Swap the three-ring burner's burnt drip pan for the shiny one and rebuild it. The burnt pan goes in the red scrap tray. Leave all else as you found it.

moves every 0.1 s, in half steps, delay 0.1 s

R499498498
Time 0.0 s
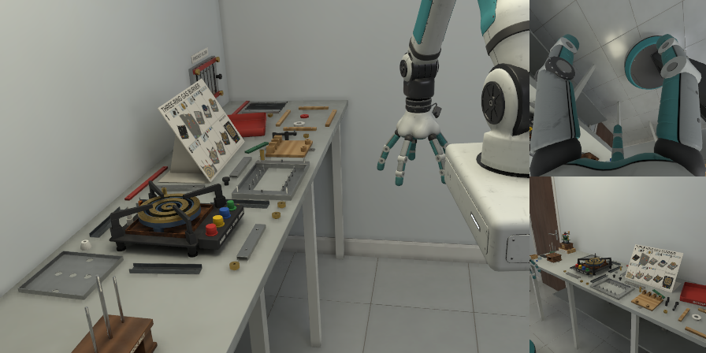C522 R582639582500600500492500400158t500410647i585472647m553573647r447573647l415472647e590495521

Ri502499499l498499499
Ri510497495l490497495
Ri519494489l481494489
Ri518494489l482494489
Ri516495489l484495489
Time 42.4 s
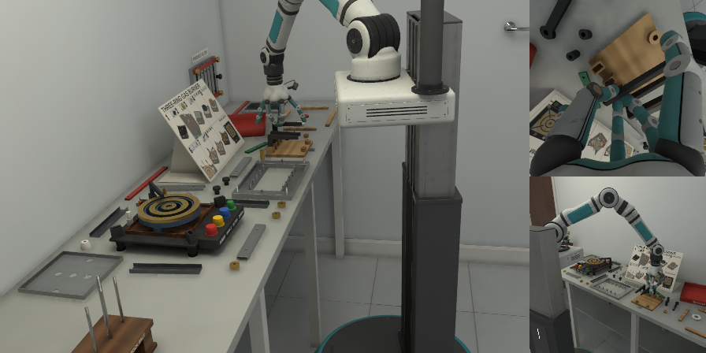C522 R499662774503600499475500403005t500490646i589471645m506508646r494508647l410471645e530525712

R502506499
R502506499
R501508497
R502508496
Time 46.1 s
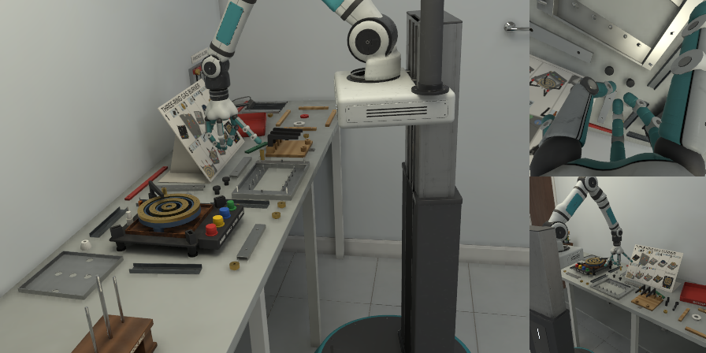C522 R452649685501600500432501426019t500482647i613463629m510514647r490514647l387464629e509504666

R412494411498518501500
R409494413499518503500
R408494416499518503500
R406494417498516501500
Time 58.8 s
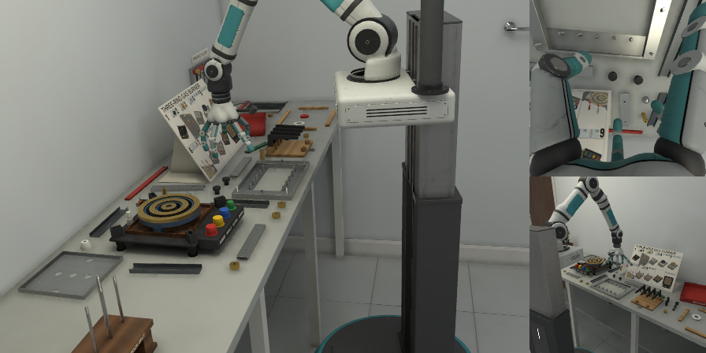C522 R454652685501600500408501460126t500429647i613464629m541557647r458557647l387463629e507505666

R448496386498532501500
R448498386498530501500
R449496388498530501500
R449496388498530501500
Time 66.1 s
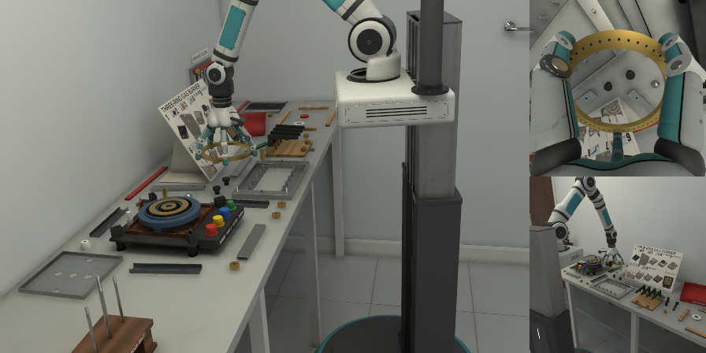C522 R457653680497600500404497526158t500406644i587472645m553572646r447573646l413471645e508503662

R562496612503500501500
R563496614
R563496614
R562496612
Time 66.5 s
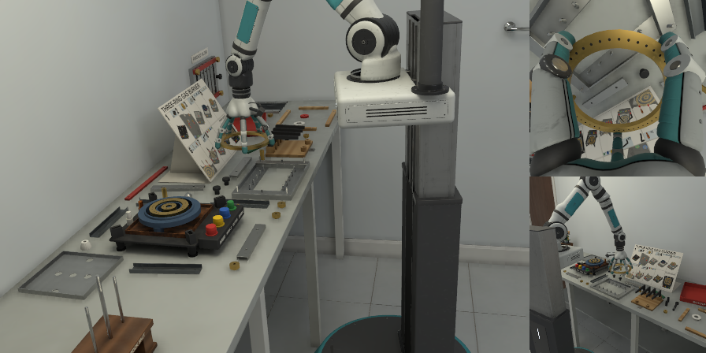C522 R471652705496600500404496526158t500406644i588471645m553573646r447573646l413471645e515502675

R562498612503500501500
R562498612
R561496613501500502500
R562496612
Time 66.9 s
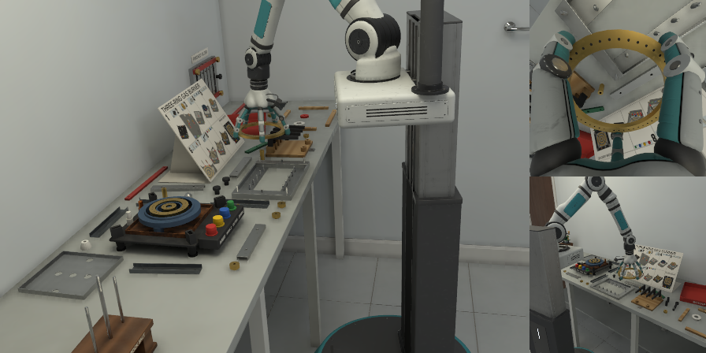C522 R486653732495600500404495526158t500406644i588471645m553573646r447573646l413471645e525504690

R562496612
R561496610503500501500
R560498609i476505506r511484505
R554500591
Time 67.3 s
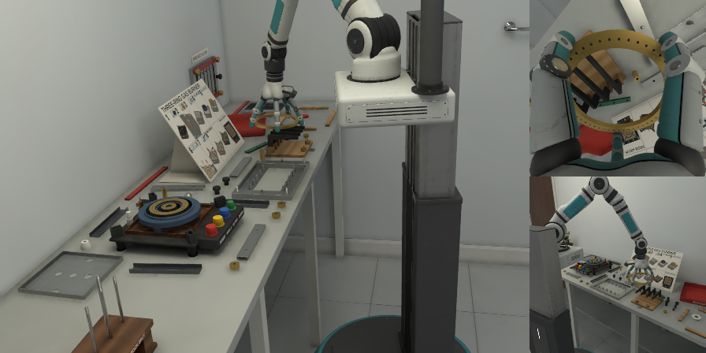C522 R499653756494600501404494526158t500406644i588471645m553573646r447573646l413471645e533509702

R542504572
R527520544
R515538521
R504540507
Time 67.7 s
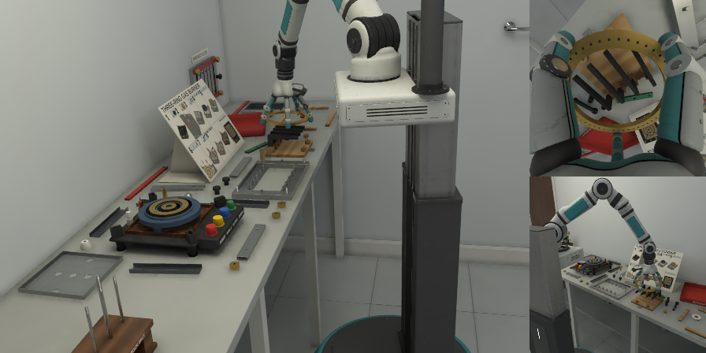C522 R505656767495600501404495526158t500406644i587471645m553572646r447572646l413471645e536514707

R500532500
R501516497
R502504496
R502496499501500502500m490484505r510485505
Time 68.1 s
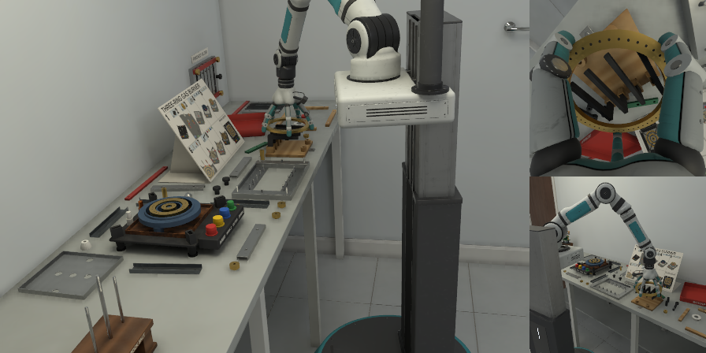C522 R505663768495600501404495526158t500406644i587471645m553572646r447572646l413471645e535519711

hold
hold
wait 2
R501496494
R500496493
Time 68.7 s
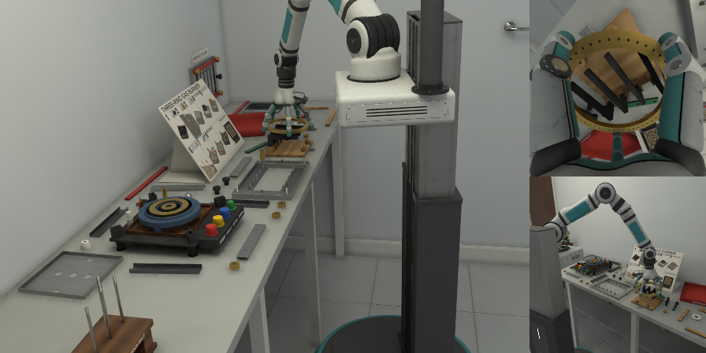C522 R505663768494600501404494526158t500406644i587471645m553572646r447572646l413471645e535519711

hold
hold
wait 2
R502500499
R500504500
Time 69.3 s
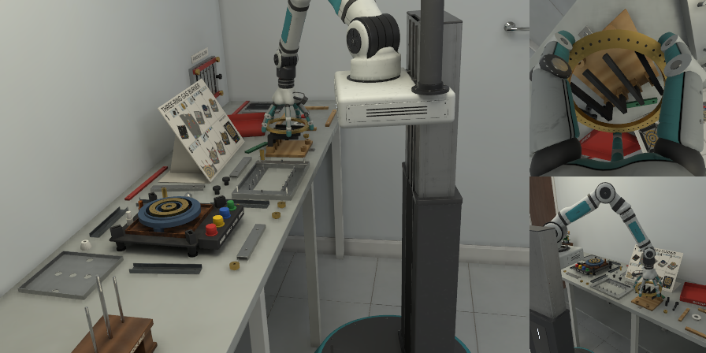C522 R505663767494600501404494526158t500406644i587471645m553572646r447572646l413471645e535519711

R499506498
R501504497t500515505i476504507m491485505r509486505l522505506
R501504497
R502506499
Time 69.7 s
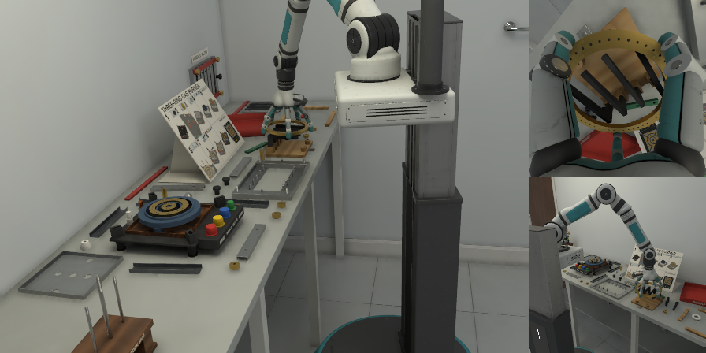C522 R505665768494600501404494526158t500406644i587471645m553572646r447572646l413471645e534520712

R503506498
R502504496
hold
hold
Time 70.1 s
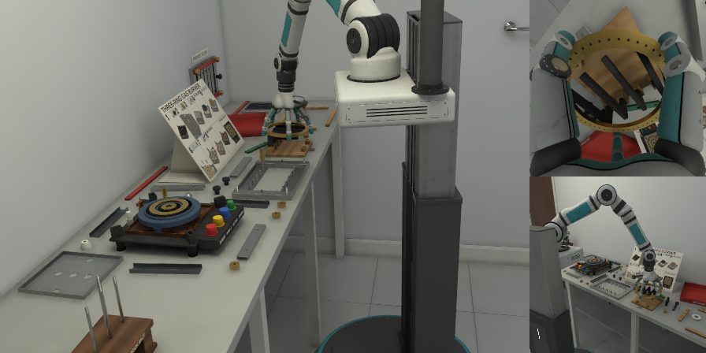C522 R505666768494600501404494526158t500406644i587471645m553572646r447572646l413471645e534521712

hold
R502498499t500512504i480504506m493488504r507489504l518503505
R502500499t500504502i493501503m497496502r503496502l507501503
Rt500499500i501500500m500500501r500500501l499500500
Rm500500501r500501500
Rt500500499i500500499m500500501
Rt500500499i500500499m500499500r500499500l500500501
Rt500498498i501499498m501501499r499501499l499499499
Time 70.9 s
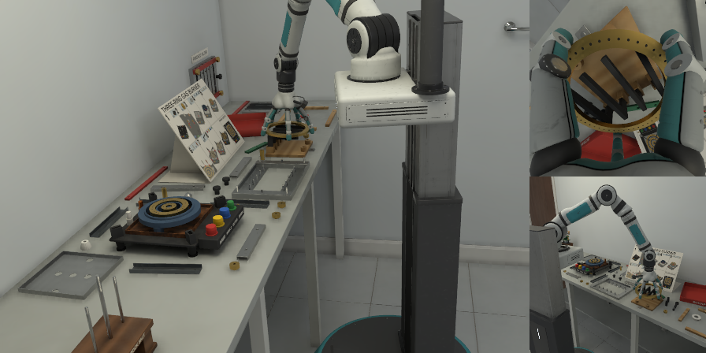C522 R505667768494600501404494526158t500404643i590470644m555575646r446574645l411470644e534521712

Rt500496497i505498497m503504496r496505496l495499497
R501484497499498498500i506498496m503506495r496506496l495499496
R501466497t500500501i503500498m501503498r498503498l498500498
R500446496t500498499i505499497m502504497r498503497l497500498
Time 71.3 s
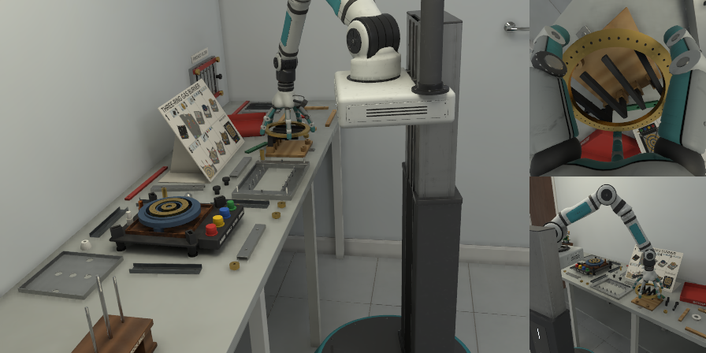C522 R505665768495600501403495525158t500400640i594468641m557578642r442579642l406469642e534521712

R497438488t500499500i503500498r499502498
R487446471i502500499
R476464449i500501501
R460482424
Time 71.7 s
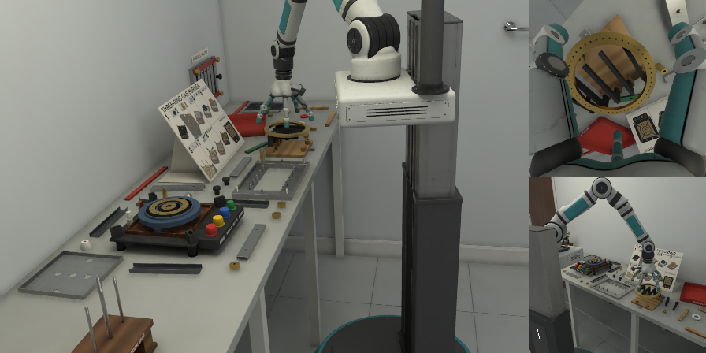C522 R503654763495600501403495525158t500399640i597468639m559581640r441581640l405469641e535513706

R448494405500502500500i499500501
R443498392499502498500
R439498387
R440498384
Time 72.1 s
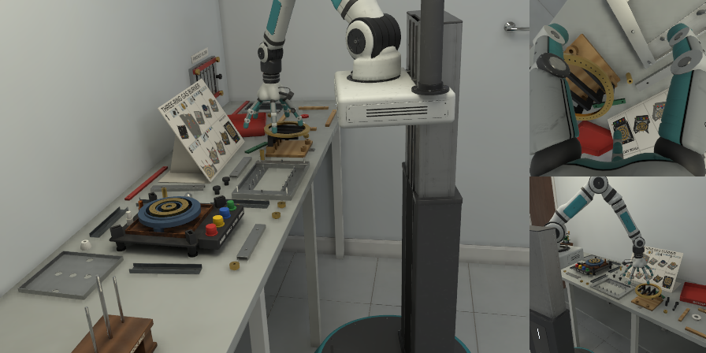C522 R491652743496600501404496526158t500399640i596469640m559581640r441581640l404469640e529507696

R441498386500500500500
R442498388
R442498388499500498500
R442498388
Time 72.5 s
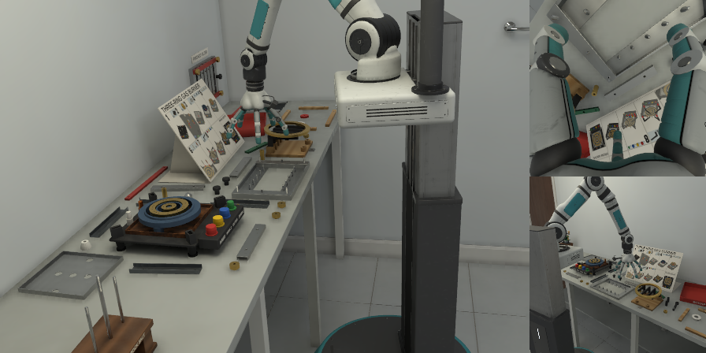C522 R476652715497600502404497526158t500399640i596469640m559581640r441581640l404469640e519502681

R440498389
R440498389
R442498388497500499500
R440498389
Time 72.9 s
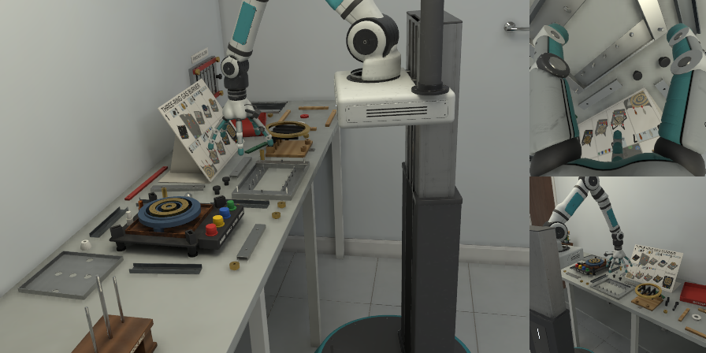C522 R463652691498600502404497526158t500399640i596469640m559581640r441581640l404469640e512502668

R440498389
R440498389498502501500
R440498389
R442500390497500499500
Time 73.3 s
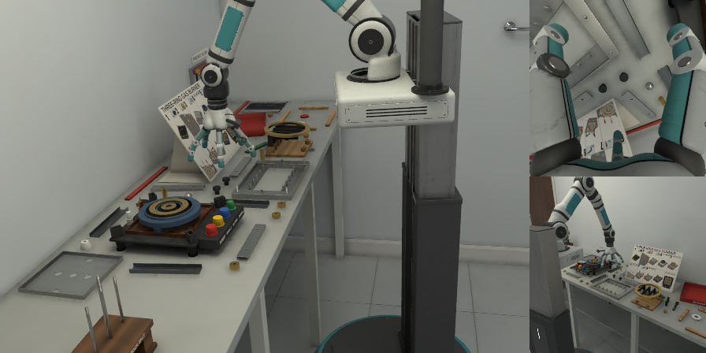C522 R450652667498600501404498528158t500399640i596469640m559581640r441581640l404469640e505504655

R442498390
R440498391
R439498390497500499500
R441498389
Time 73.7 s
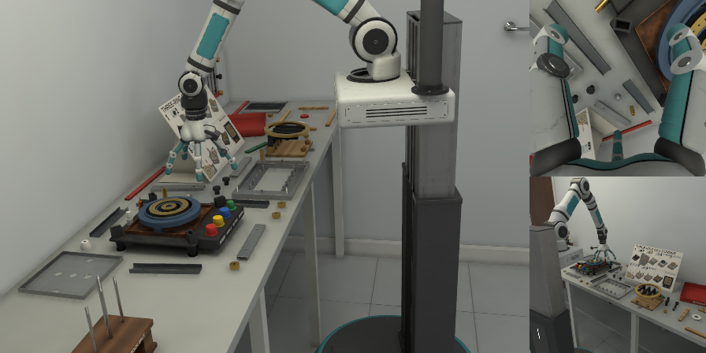C522 R438652646499600501404499527158t500399640i596469640m559581640r441581640l404469640e501507646

R442498390
R444498394
R446500402
R458506420499500498500
